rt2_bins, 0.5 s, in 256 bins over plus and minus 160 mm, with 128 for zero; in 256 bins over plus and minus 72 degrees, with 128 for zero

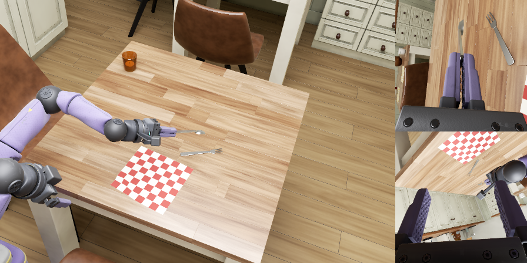R 376 80 302, 8 54 -84, -81 53 26, 68. L 482 476 151, 71 63 -32, 0 -46 -89, 2. Camera 792 -330 1056, -19 67 -72, 93 35 8

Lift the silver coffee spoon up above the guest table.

0 136 130 121 152 153 97 47 113 75 162 62 87 132 254
